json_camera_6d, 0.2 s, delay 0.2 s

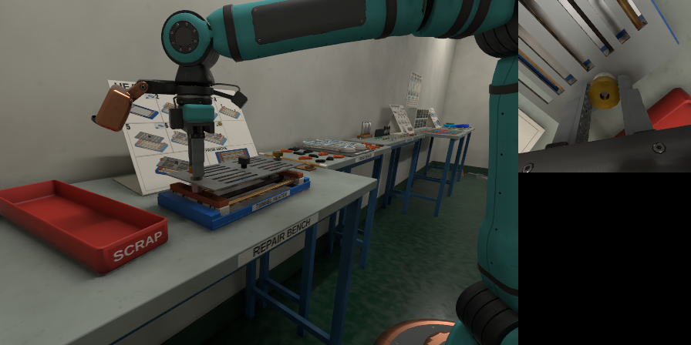R -122 -8 507, -3 97 25, 41 24 -88, 27. Camera 217, 3 -97 -25
{"arm": {"position": [-0.122, -0.008, 0.507], "rotation": [0.914, -0.075, 0.399, 0.405, 0.243, -0.882], "gripper": 0.027}}

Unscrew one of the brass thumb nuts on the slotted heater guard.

{"arm": {"position": [-0.123, -0.010, 0.506], "rotation": [0.128, -0.247, 0.960, 0.991, 0.063, -0.116], "gripper": 0.000}}
